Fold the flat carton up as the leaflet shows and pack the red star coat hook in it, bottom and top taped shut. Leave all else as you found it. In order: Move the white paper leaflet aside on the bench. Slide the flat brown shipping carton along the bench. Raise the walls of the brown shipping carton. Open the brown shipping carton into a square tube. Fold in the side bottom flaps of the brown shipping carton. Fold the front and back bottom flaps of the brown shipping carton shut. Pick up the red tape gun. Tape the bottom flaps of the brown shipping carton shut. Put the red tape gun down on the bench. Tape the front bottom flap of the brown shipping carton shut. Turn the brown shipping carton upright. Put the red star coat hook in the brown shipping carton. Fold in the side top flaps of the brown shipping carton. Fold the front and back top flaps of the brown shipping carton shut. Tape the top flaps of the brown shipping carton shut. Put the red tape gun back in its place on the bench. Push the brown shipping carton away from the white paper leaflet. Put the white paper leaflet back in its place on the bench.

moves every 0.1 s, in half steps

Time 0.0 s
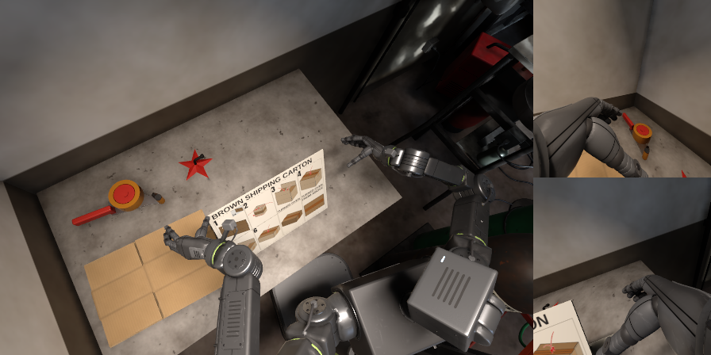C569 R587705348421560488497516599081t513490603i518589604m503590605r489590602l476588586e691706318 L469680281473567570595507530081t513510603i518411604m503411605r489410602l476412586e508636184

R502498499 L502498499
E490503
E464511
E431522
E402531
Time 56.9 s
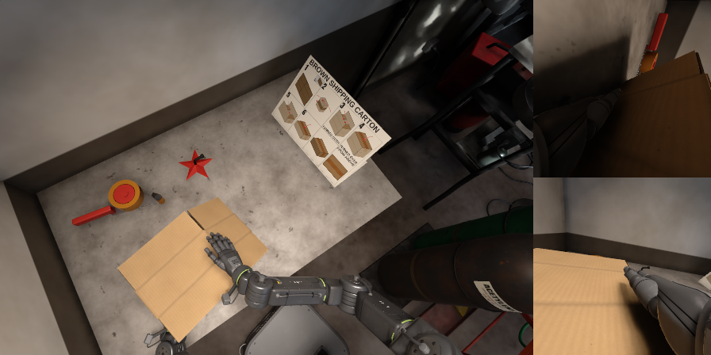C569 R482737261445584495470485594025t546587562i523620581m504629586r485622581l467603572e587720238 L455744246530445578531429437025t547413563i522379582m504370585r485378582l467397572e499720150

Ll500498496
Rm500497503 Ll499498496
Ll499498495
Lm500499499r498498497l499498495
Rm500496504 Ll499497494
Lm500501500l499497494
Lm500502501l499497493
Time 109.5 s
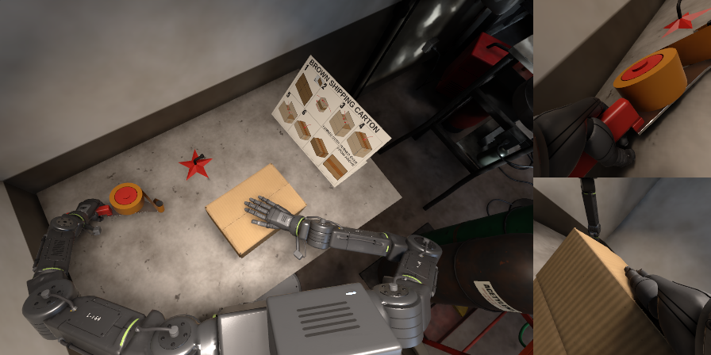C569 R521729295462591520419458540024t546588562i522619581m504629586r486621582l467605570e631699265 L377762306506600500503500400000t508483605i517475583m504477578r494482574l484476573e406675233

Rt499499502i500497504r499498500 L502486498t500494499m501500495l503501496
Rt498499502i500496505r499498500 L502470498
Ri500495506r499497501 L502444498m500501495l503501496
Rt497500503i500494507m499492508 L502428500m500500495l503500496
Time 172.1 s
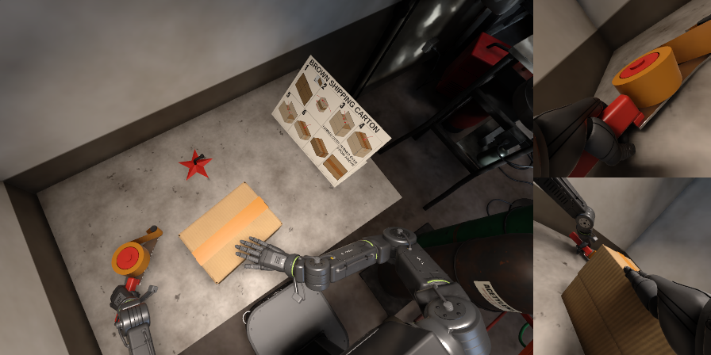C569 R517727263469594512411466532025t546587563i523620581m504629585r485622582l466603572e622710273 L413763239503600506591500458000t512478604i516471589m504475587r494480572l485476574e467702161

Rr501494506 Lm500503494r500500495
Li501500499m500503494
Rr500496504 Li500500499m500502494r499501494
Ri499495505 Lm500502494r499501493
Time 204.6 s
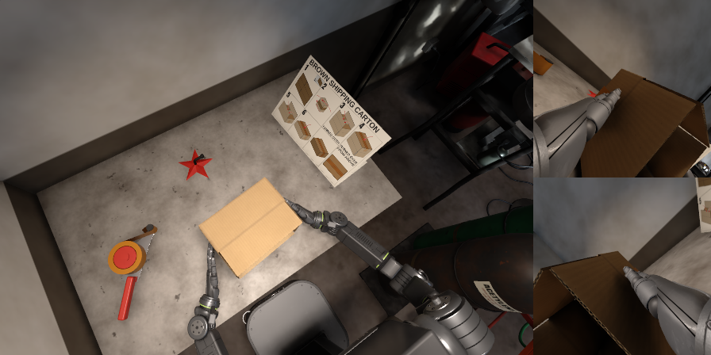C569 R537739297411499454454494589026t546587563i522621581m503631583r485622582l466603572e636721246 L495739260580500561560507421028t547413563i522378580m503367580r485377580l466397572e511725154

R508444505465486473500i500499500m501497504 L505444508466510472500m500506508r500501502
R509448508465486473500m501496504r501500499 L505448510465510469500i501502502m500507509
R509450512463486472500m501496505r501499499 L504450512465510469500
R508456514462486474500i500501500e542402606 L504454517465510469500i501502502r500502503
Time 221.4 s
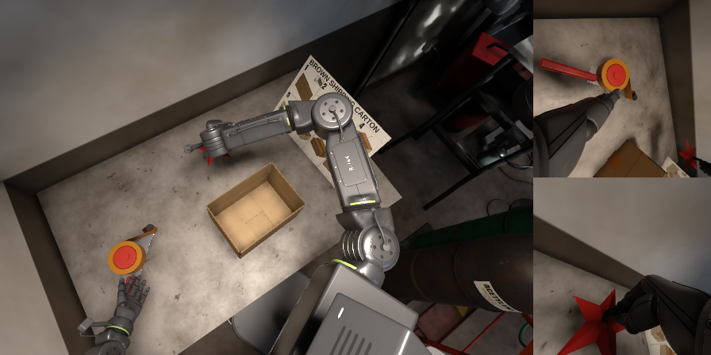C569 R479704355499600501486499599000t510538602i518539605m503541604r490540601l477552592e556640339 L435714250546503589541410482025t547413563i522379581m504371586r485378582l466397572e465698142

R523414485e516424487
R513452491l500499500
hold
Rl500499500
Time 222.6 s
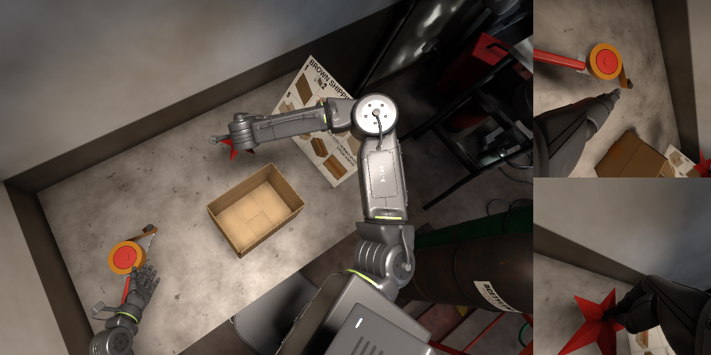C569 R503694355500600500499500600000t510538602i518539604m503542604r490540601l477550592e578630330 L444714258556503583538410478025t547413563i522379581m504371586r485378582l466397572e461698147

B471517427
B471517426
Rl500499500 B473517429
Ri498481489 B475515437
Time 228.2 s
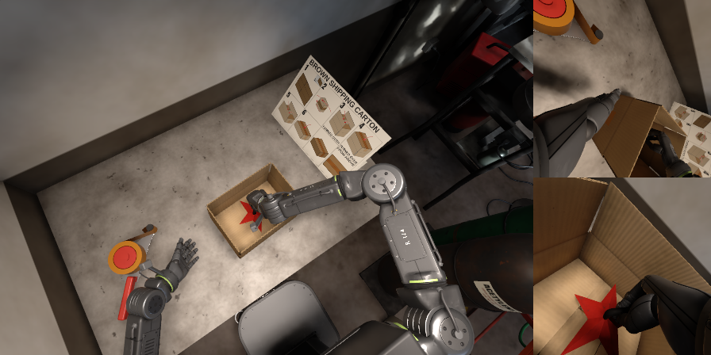C569 R514743307511598486440518578000t510537602i517536603m503541604r490540601l477539591e587654301 L473714272580503560529410467025t547413563i522379581m504371586r485378582l466397572e453699162

R503564499
R503550499
R501528498
R503514499
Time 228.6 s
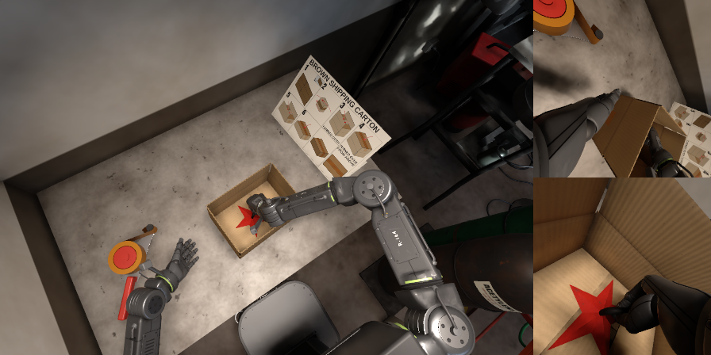C569 R514753307511598487440517578000t510537602i517536603m503541604r490540601l477539591e585661299 L473714272580503560529410467025t547413563i522379581m504371586r485378582l466397572e453698162

hold
hold
hold
Rt508514494i498485491m501495498
Rt503506498i499494497m500498499
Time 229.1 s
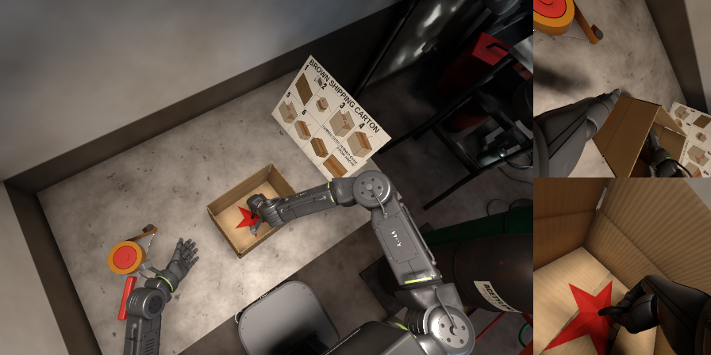C569 R514754307511599487440517578000t510537602i517536603m503542604r490540601l477539591e585661299 L473714272580503560529410467025t547413563i522379581m504371586r485378582l466397572e453698162

Rt500499500i500501500m500501500
Rt500499500r500502500l500502500
R501498498500498500500t500498500i499501499m500502499r500503500l500503500
Rt500497500i500501499m500502499r500504500l499503500
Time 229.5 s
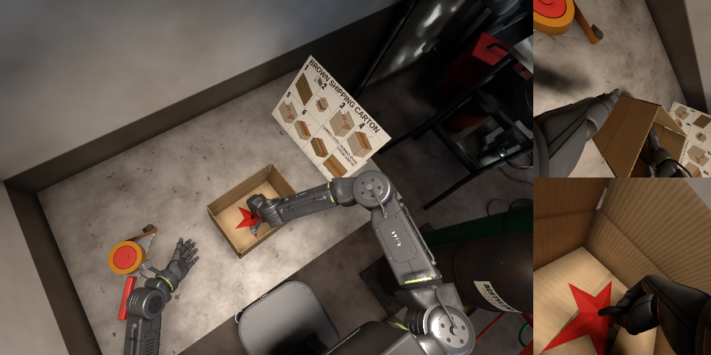C569 R514754307511599487440517578000t509536602i518539604m503544604r490541601l477540591e585661299 L473714272580503560529410467025t547413563i522379581m504371586r485378582l466397572e453698162

Rt501494501i500506500m500506500r500507501l499506500
Rt502486502i500512501m500512501r500514501l499516501
Rt503481502i500519502m500513501r500517501l499519501
Ri500517502m501513501l500516501
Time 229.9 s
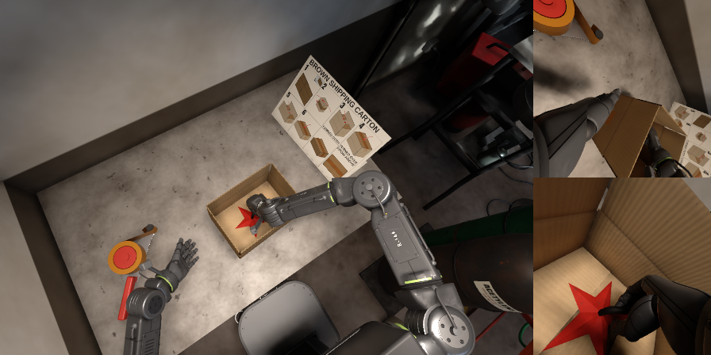C569 R514754307511599487440517578015t511524604i518550604m502554605r490554602l476554592e585661299 L473714272580503560529410467025t547413563i522379581m504371586r485378582l466397572e453698162

Ri500513501m501509500r500509500l500510500
Rt501497500l501506500
Rr499503500
hold
hold
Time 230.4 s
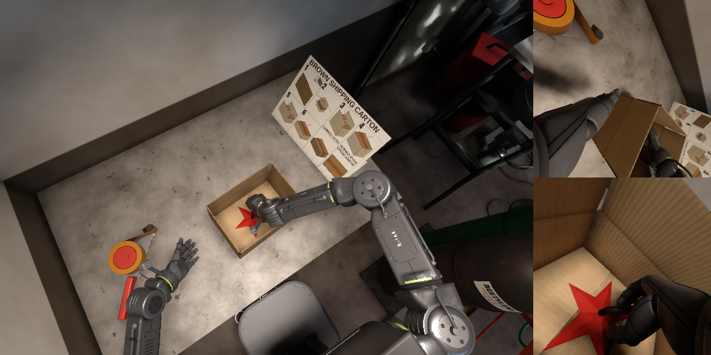C569 R514754307511599487440517578035t512516604i518563605m503563605r489563602l477565592e585661299 L473714272580503560529410466025t547413563i522379581m504371586r485378582l466397572e453698162

hold
hold
hold
R503500499
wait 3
R503476499
R503448499
R503410499e515438509
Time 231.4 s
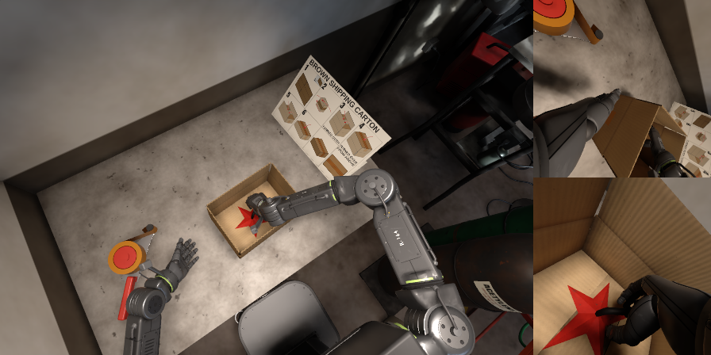C569 R514749307511599487440517578035t512516604i518563605m503563605r489563602l477565592e586659300 L473714272580503560529410466025t547413563i522379581m504371586r485378582l466397572e453698162

R502386497e520424510
R502370497e526416506
R502362497e527414502
R503358499e527414498
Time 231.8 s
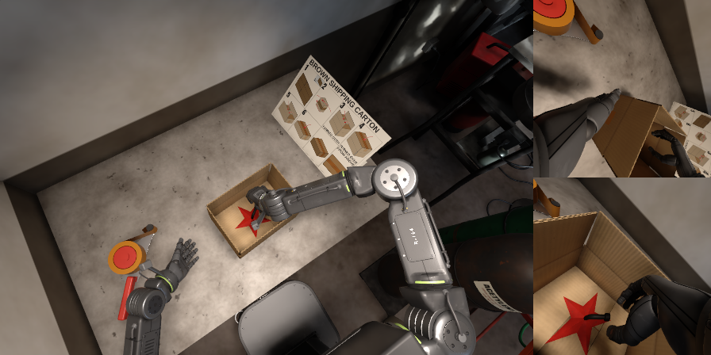C569 R514728307510599487440516578035t512516604i518563605m503563605r489564602l477565592e590646301 L473714272580503560529410466025t547413563i522379581m504371586r485378582l466397572e453698162

R503360499e527416493
R502368497e524428491
R502384497e521436489
R502420497e510460492
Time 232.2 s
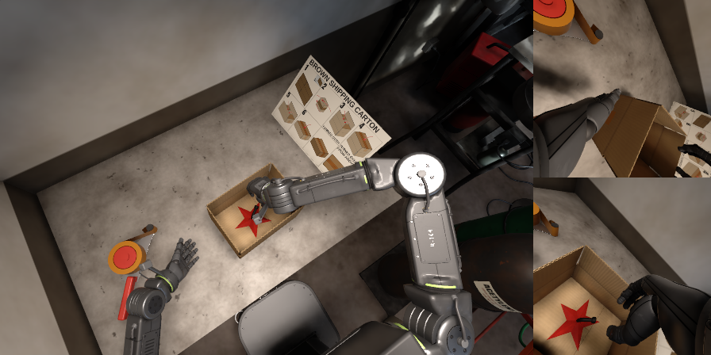C569 R514707307510599487440516578035t512516604i518563605m503563605r489564602l477565592e595633300 L473714272580503560529410466025t547413563i522379581m504371586r485378582l466397572e453698162

hold
R503486499
hold
hold
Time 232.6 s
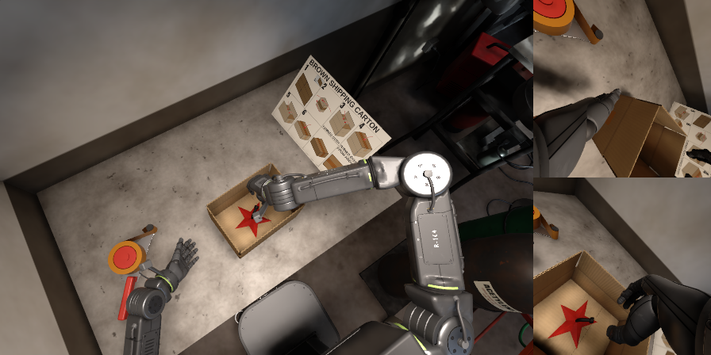C569 R515704307511599487440517578035t512516604i518563605m503563605r489564602l477565592e596630299 L473714272580503560529410467025t547413563i522379581m504371586r485378582l466397572e453698162

hold
Rt504501501i500504500m500501501
Rt524512499i501517499m500509502r500504501l500501500
Rt541531489i502535494m500528502r499516502l498507499
Rt541548474i504548481m500553489r498537495l495517495
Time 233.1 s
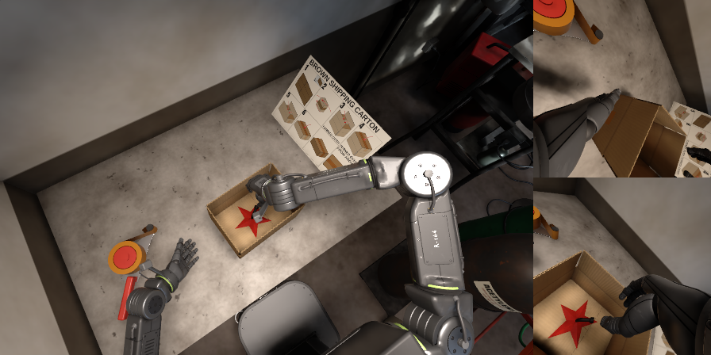C569 R515704307511599487440517578039t534525604i519579605m503573607r489569603l476567592e596630299 L473714272580503560529410467025t547413563i522379581m504371586r485378582l466397572e453698162

Rt520556463i504539479m500553481r497549483l492529487
Rt497546466i502521485m500532484r497540480l492529483
Rm500512491l495519487
Rt492510493i500505495m500506494r499508492
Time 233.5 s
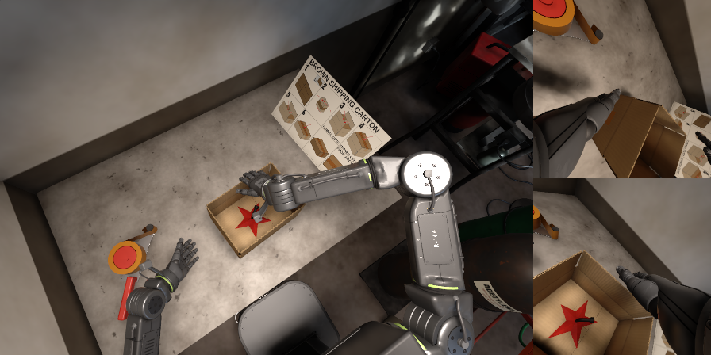C569 R515704307511599487440517578025t553583565i522617585m503623591r485618586l467599576e596630299 L473714272580503560529410467025t547413563i522379581m504371586r485378582l466397572e453698162

Rt493504498m500506495r500504496l499505495
R506490501496508502500t496502500r500502498 L504498500
R510478506491522507500 L509494505497500501500
R516464512486534508500m500500499 L513492510497498501500
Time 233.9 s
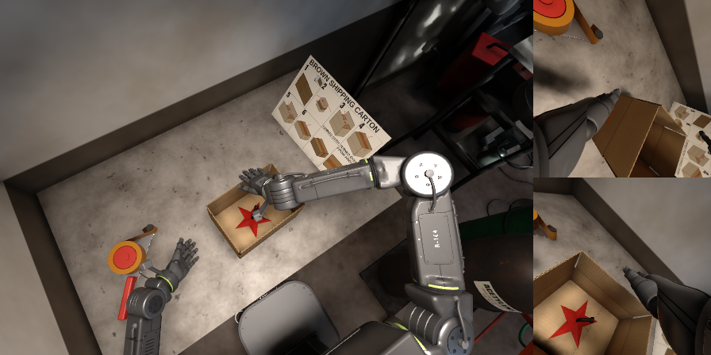C569 R515703307510598486441518579026t547587563i522621581m503629586r485622582l466603572e597630299 L473714272580503560529410467025t547413563i522379581m504371586r485378582l466397572e453698162

R520458514483540509500t499500499i500500499 L516490512496498500500
R523458516480542509500 L515490514
R526462518479542508500i501500500m500499500 L513490513497498501500
R529466522476542509500t501500500m500499500 L513490513497498501500
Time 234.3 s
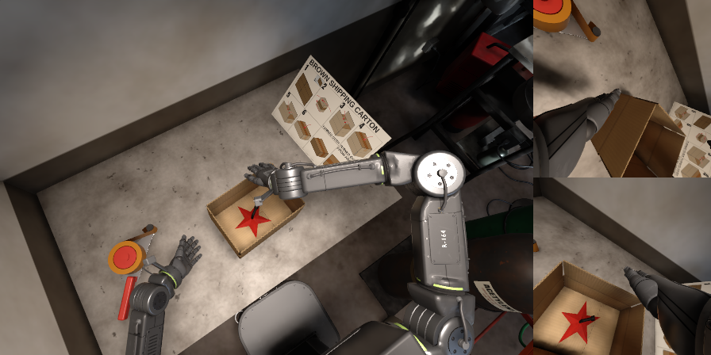C569 R518696310499596473462524589024t546587562i522621581m503626589r485622582l466604571e602629299 L475713274579505561529409469025t547413563i522379581m504371586r485378582l466397572e453699165

R534472525474540508500t499501500i500500501 L514490511495498501500
R535478528472540509500t499501500m500504495e533502499 L516490512
R538486530470536508500t500501500 L516490512496498500500
R538492530469536509500 L515490514497498501500
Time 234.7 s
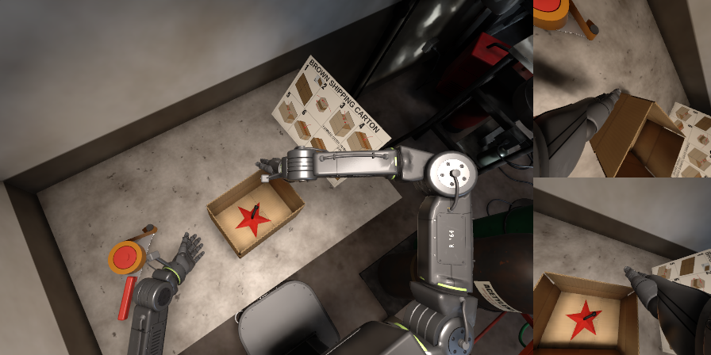C569 R523692314486591460481538591023t546588562i522621581m503626590r485622582l466604571e608629299 L477711277579506561530409472025t547413563i522379581m504371586r485378582l466397572e452699168

R538498530466532510500 L514492511496498500500
R537502527465532512500t499500500m500499500 L514492511
R537506527466530514500m500503497 L514490511496498500500
R536510526466530514500t501500500 L513490513
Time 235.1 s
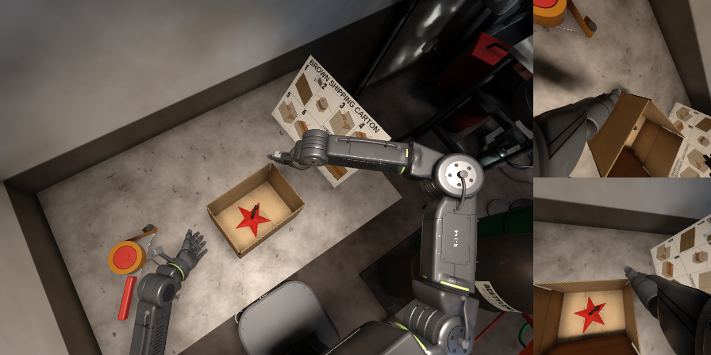C569 R528692318472580447495554584023t546588562i522621582m503625591r485622582l466604571e615634299 L479710279578508562530408474025t547413563i522379581m504371586r485378582l466397572e452699171

R534514525465528516500 L513490513495498501500
R531518523465526519500m500500499 L513490513
R528524519465526519500m500500499 L513490513
R526526515466526522500 L514492511497498501500
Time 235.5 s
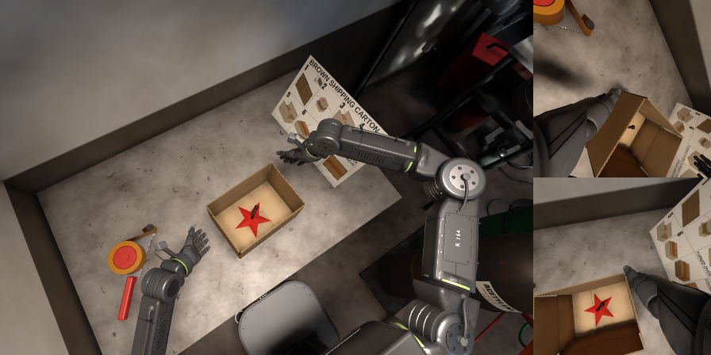C569 R533694322455564438501570571024t547587562i522621582m503626589r485622582l466604571e621640299 L482709281577510562530408477025t547413563i522379581m504371586r485378582l466397572e453699174

R524530514466526522500m500499500 L514492511496498500500
R521532512467526524500m500503496 L514492511496498500500
R518534509467526524500 L514490511496498500500
R516534508469526525500e524540495 L513490513
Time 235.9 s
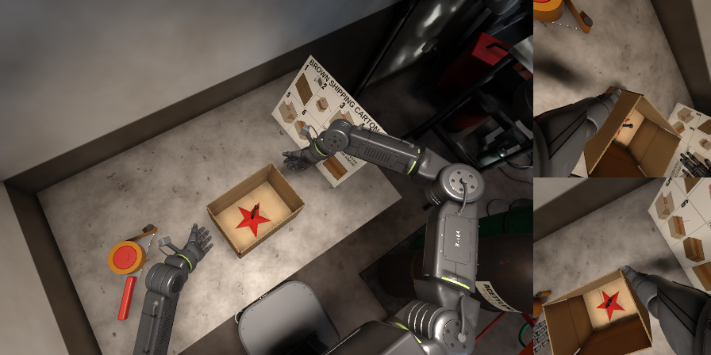C569 R536699325439544435500583556023t547587562i522621582m503625590r485622582l466604571e626647298 L484708284577511563531407479025t547413563i522379581m504371586r485378582l466397572e453699177

R516534505469526525500e523536493 L512490512497498501500
R516534505470528526500 L512492512496498500500
R514536504470528526500 L513490510496498500500
R512528503476524521500 L511492509
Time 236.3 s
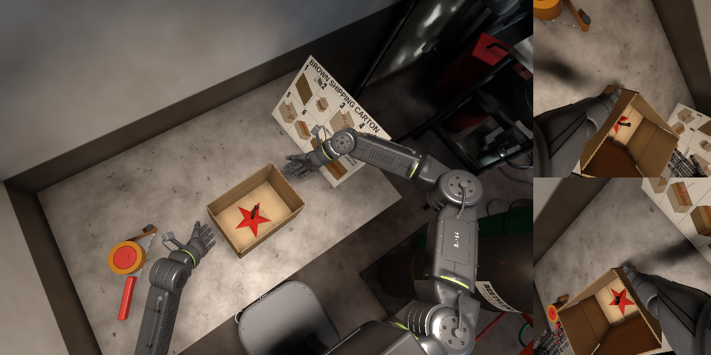C569 R538704326424522439495591540024t547587562i522621582m503626589r485622582l466604571e630654297 L486706286576513564531407482025t547413563i522379581m504371586r485378582l466397572e453699181

R508518502486514512500
R504506500
R501500498499502502500 L501498498
hold
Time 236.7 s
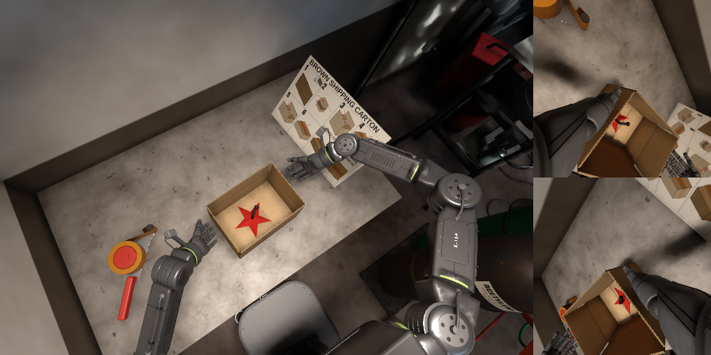C569 R538706327419514443492593535024t547587562i522621582m503626589r485622582l466604571e632656296 L487706287576513564531407482025t547413563i522379581m504371586r485378582l466397572e454699182

hold
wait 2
R498498496
hold
hold
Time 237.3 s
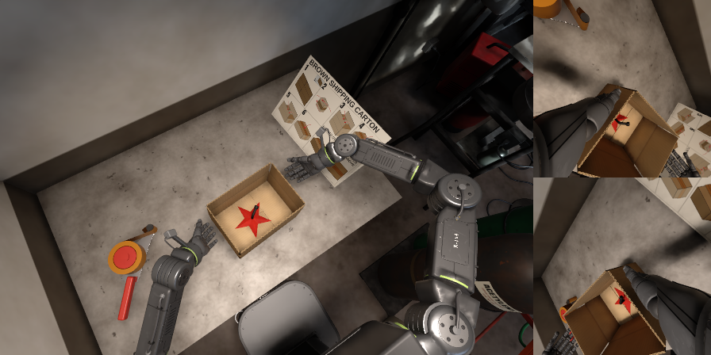C569 R538706327419514443492593535024t547587562i522621582m503626589r485622582l466604571e632656296 L487706287576513564531407482025t547413563i522379581m504371586r485378582l466397572e454699182

hold
hold
R487494483 L511494504
R474490470500502500500 L523490512500502500500
R461490460 L538492523
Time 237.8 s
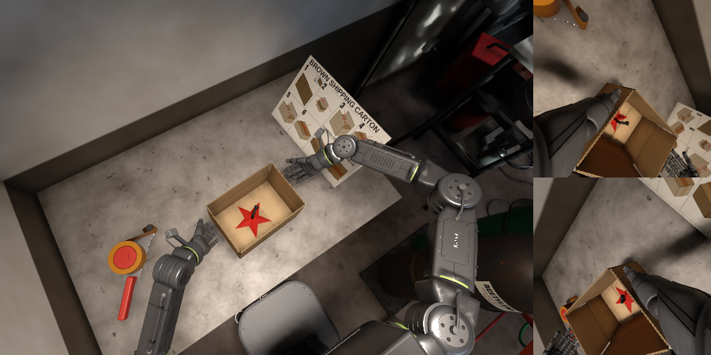C569 R536706325419514443492593535024t547587562i522621582m503626589r485622582l466604571e632656296 L488705288576513564531407482025t547413563i522379581m504371586r485378582l466397572e454699183

R456496457 L545498529
R453508458 L548508533
R448518458m500501498 L551518535
R449532460m500500499 L549530534500500500500
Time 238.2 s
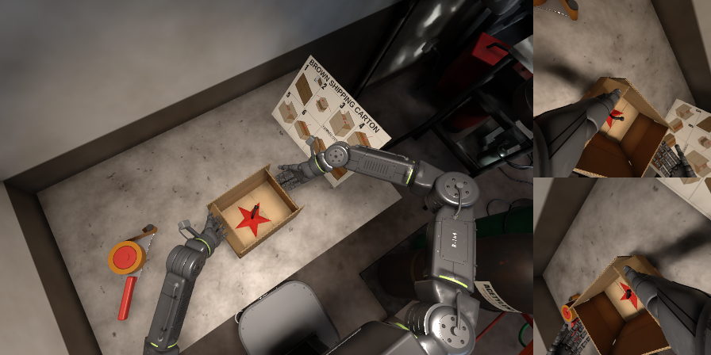C569 R529706319418515444493593535025t547587562i522621582m504629586r485622582l466604571e629656297 L495706293576514563532407482027t547413563i522379581m504368583r485378581l466397572e457701190

R451544461500500500500m500500499 L548544533499498502500r500501501
R455554466503502495500m500500499e461508511 L542554532494496506500m499503503r500500501
R460562469508504491500m500500499e455500513 L538564530492494509500m498503503
R466568475511506486500m500500498 L531570523490494513500m498503503
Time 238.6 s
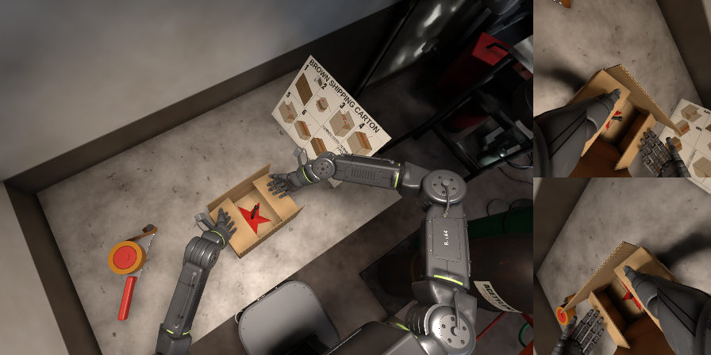C569 R523713314418517445495593537025t547587562i522621582m504629586r485622582l466604571e623657299 L502713298575518564534407485026t547413563i522379581m505369583r485378582l466397572e463704196

R475572480512506484500m499500498 L523572516489494514500m498504504r500500499
R486572489512508484500m499500497 L512572507488492516500r500501500
R498568496511508486500m498501496 L502570501486492515500m498502502
R509562505511508486500m498502495 L492564493489492514500m498502501
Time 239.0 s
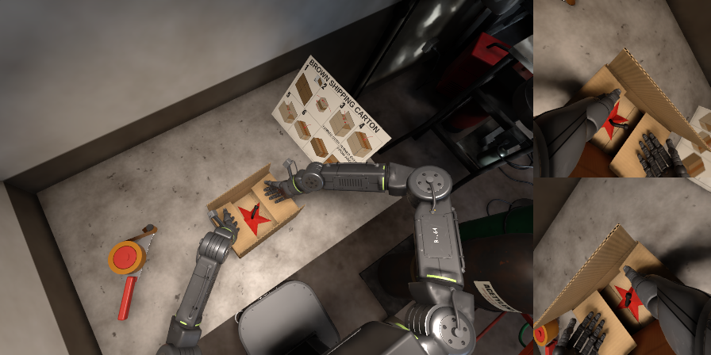C569 R519726312418530451506589544024t547587562i522621582m505627587r486621583l466604571e616656301 L505726301570530565544411493024t547413563i522379581m504374588r486381585l466397572e467706199

R514556511512508484500m498503495 L484560488489492514500r499497496
R520548514509506485500r499502498 L480550483489494514500m498499499e496502495
R521538515508506486500m498506492 L478540482490494513500r499495493
R520526514506504490500m497504496 L479526485492494509500m499497498r499495493
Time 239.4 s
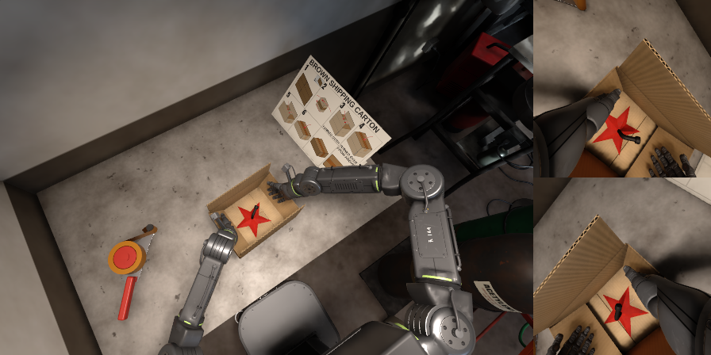C569 R521735314420539456515586549024t547587562i522621582m505627586r485622581l466604571e612656301 L502735299565539565552414500022t547413563i522379581m503377590r486382586l466397572e467706198

R514516511505504491500m497507492e498506499 L484518488494496506500m499496496r499495493
Rm497503498r500499501e503508499 L487512490495498504500r499496494
R509504505m497504495 Lr500499499
Rm498503496 Lm498494494
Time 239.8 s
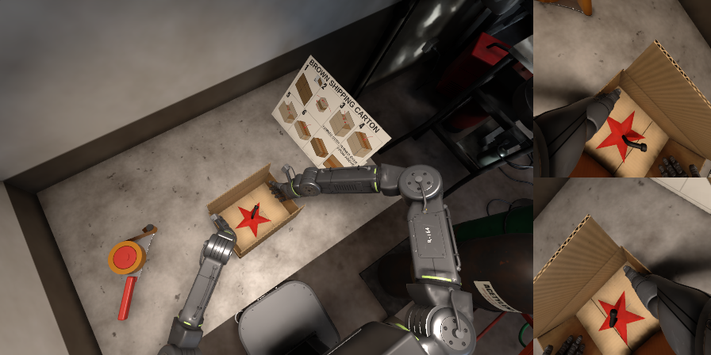C569 R522737315420543458518584551025t547587562i522621582m504628586r485622582l466604571e612656301 L501737298562543565554416503022t547413563i522379581m504377592r485379583l466397572e467706198

Rm498502497
Lm498493493r500499499
R506498501 L496500495m498493492
R497488493497498505500m498504496 L505490503503502495500m499492490r500499499
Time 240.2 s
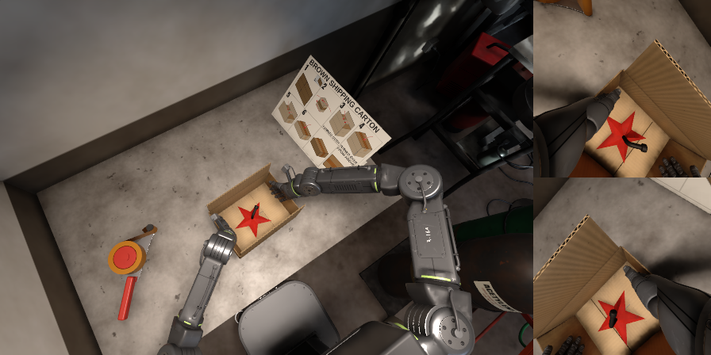C569 R523737315420543458518584551024t547587562i522621582m503627587r485621582l466604571e612656301 L501737298562543565554416503024t547413563i522379581m503373588r485378582l466397572e467707198

R488474486492496509500 L515476509507504488500m499492490
R480454479488494516500 L522456513512506484500m499494492
R478438478486494520500 L523438512514508480500m500495494
R487428483486492520500m500502497 L518428506516508481500m500496495
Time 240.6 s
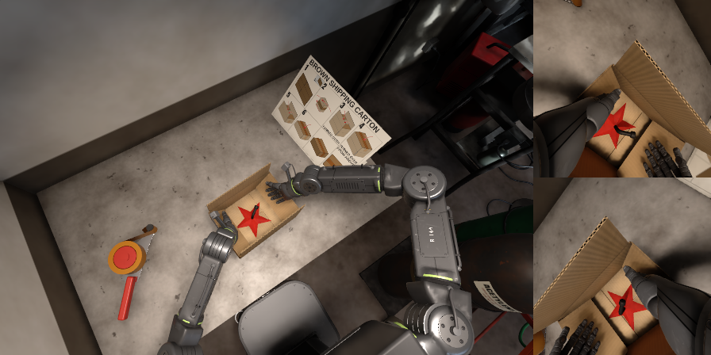C569 R520732313419535453511588546025t547587562i522621582m502629585r485621582l466604571e615657301 L504731300567535565548412498027t547413563i522379581m502368582r485378582l466397572e467707199

R494424490486492520500 L509426501516508481500m501497496e486486496
R505426499487492518500m501501498 L498428492515508483500m501499498
R511424504488492516500m501501499 L489428487512508484500m501500500
R511414504493494512500m501499502 L489416487m500502503
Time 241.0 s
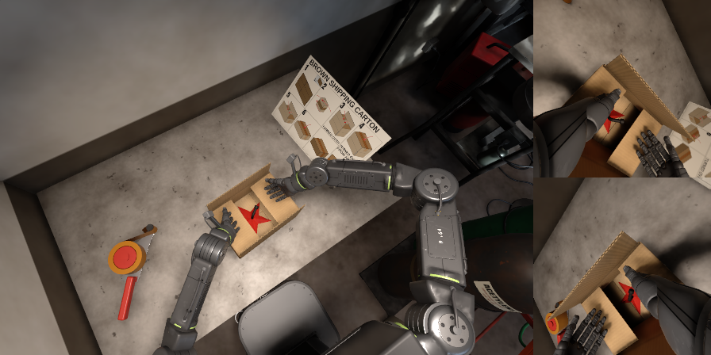C569 R520718312418522447499592539026t547587562i522621582m503631583r485621582l466604571e621658299 L504717300573521564537408488027t547413563i522379581m503367581r485378582l466397572e464704197

R506400501498496508500m501498503 L492402493505504496500m500502503
R501402498512494512500e526460495 L493414496507506509500
R500412496526492515500 L490440497510510522500e469458517
R500424496534488520500 L486462496514512534500m500501501e461452507
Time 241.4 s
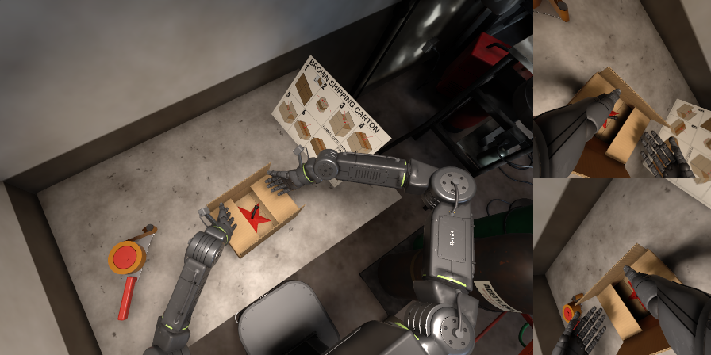C569 R521702312418521446492588546025t547587562i522621582m503629586r485621582l466604571e626652298 L503704299575523562543411483026t547413563i522379581m503369583r485378582l466397572e461700200

R501428494539486524500 L483470497517514538500e463454504
R502430492538484525500 L481472496518516536500
R505432487538484525500 L481472496518516536500m500502502
R511436478538482525500 L482470494521516536500
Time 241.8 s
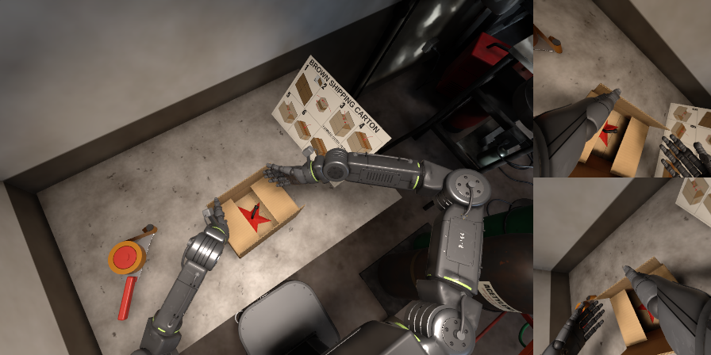C569 R521691311420522444476574563025t547587562i522621582m503629586r485621582l466604571e631649296 L500700299574533559558425470025t547413563i522379581m503371585r485378582l466397572e455693200

R514442469536482526500 L482472494522518534500
R518452457536480526500 L481472496523520532500
R522460448534478525500 L480474495523520532500
R526472441534476525500 L477478496524522530500
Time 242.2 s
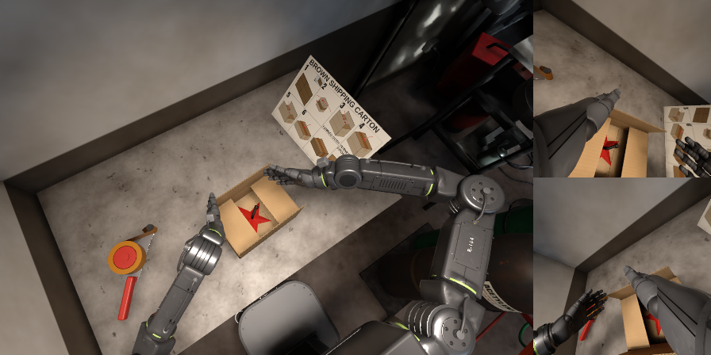C569 R525683304424523439458554573025t547587562i522621582m503629586r485621582l466604571e639650293 L496696298573540555567442454025t547413563i522379581m503372586r485378582l466397572e452690198

R529482436532474524500 L474482496524524530500
R530488434533472522500 L473490495523526528500
R531492432534470521500 L470500496521526527500
R532496431533470519500 L473508495521528524500
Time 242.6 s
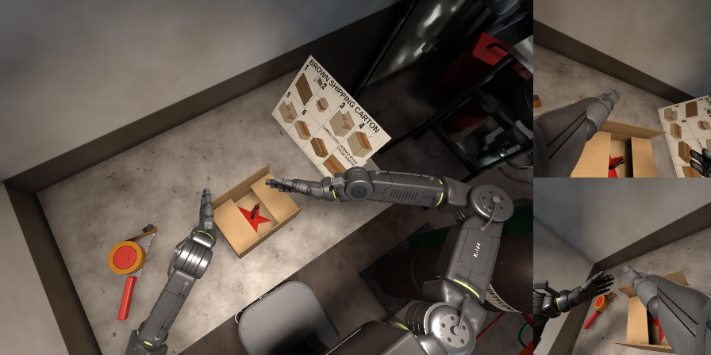C569 R530681294431527433441533573025t547587562i522621582m503629586r485621582l466604571e646654289 L492695298574546550567460437025t547413563i522379581m503372586r485378582l466397572e449688194

R531496428532468517500 L474516496519530523500
R531498428531466514500 L476520497515534521500
R531500428532466512500 L480524498513536522500
R530506430534466509500 L480526498510536522500
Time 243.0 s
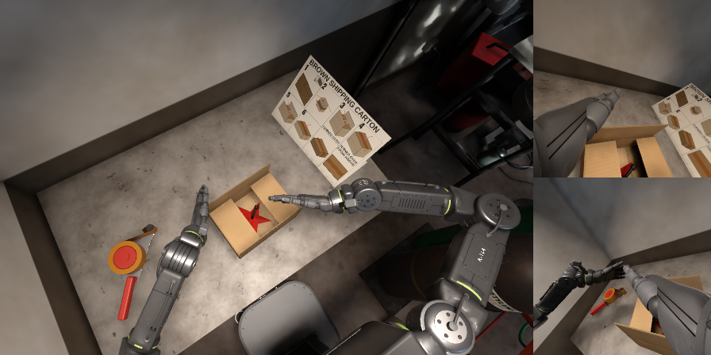C569 R535681283440533427428517567025t547587562i522621582m503629586r485621582l466604571e651656284 L489698298576550541559473424025t547413563i522379581m503372586r485378582l466397572e447686191

R530512430534466506500 L482526499510536522500
R529524436536466503500 L484524500508536521500
R526534441537466501500 L487524499504538521500e495482516
R520548451538468499500 L488524500501538522500
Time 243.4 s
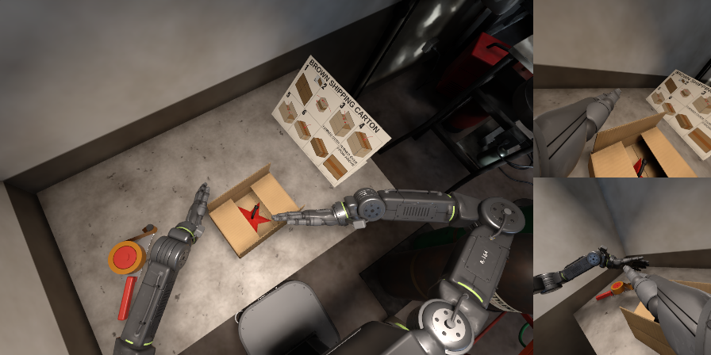C569 R540685272453547425416502554025t547587562i522621582m503629586r485621582l466604571e654657282 L486703297577558527544483412025t547413563i522379581m503372586r485378582l466397572e446684192

R514556462539470498500e490506508 L490526501498538522500
R509564473538472495500e482504515 L490524501498538522500
R504566481541474494500e480504518 L490522501496538523500
R503568488542476492500e477508519 L493522500495536525500
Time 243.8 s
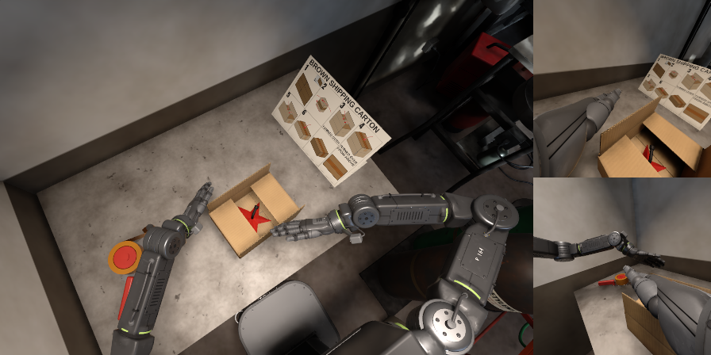C569 R543697267468566432407492537025t547587562i522621582m503629586r485621582l466604571e652658283 L484708297572569507523486404025t547413563i522379581m503372586r485378582l466397572e447682196

R501566491544478493500e475512518 L493522500494536526500
R500566493544480493500 L494522499494534526500
R500566493545482492500 L493522500491534527500
R500566493546484493500 L496522500491532527500
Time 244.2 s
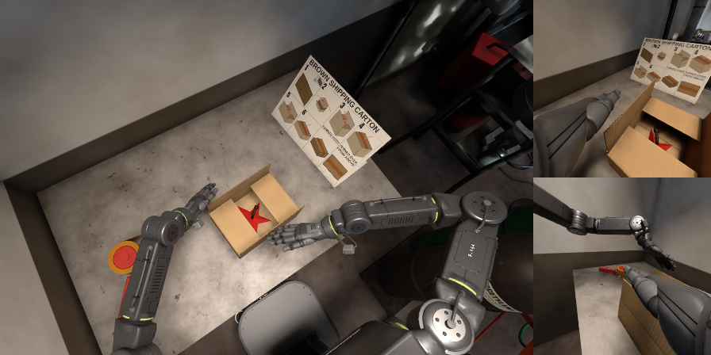C569 R543709267478583448403489523025t547587562i522621582m503629586r485621582l466604571e648660286 L482712297560579490505484401025t547413563i522379581m503372586r485378582l466397572e448680203

R501564491548486494500 L495520501490532529500
R501564491547486495500 L496520500491532530500
R501562491549488496500 L496518500490532532500
R501564491548488498500 L496520500492530533500
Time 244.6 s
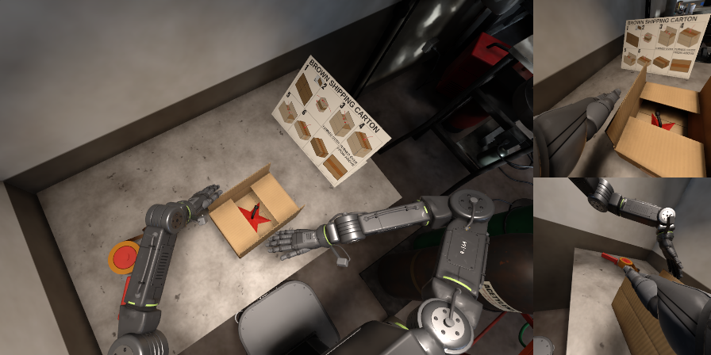C569 R543721267484594471402487512025t547587562i522621582m503629586r485621582l466604571e645663288 L481716297543587476490478403025t547413563i522379581m503372586r485378582l466397572e451677210

R500560493545490499500 L497520498491528530500
R500542493533494499500 L498514499496520523500
L499506497497510512500
hold
